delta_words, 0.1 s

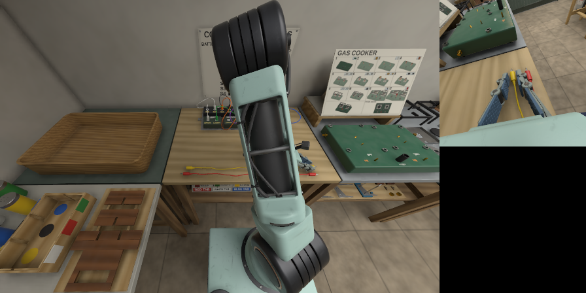R 391 543 358, 82 57 1, 1 0 -100, 21. Base. Camera 565, 0 76 65, 100 0 0

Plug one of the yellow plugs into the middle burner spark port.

R down 3 tipaway 0 close 21 B500500500
